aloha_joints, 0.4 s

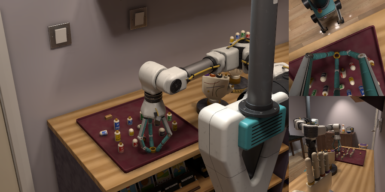R joints 89 35 -90 131 82 -91 62, 446 -33 18, 0 0 -100, 83 56 0, 19, tips 0 -16 199, 14 8 199, -13 8 199. Torso joints 268. Base. Camera -454 647 873, 71 -51 -49, -59 -81 -1
[1.545, 0.608, -1.577, 2.290, 1.429, -1.582, 1.086, 0.11, 0.000, -0.016, 0.199, 0.014, 0.008, 0.199, -0.013, 0.008, 0.199, 0.268, 0.000, 0.000, 0.000]

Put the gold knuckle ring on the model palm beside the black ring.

[1.646, 0.727, -1.492, 2.330, 1.588, -1.628, 1.008, 0.03, 0.000, -0.007, 0.196, 0.000, 0.000, 0.195, 0.000, 0.000, 0.194, 0.269, 0.000, 0.000, 0.000]
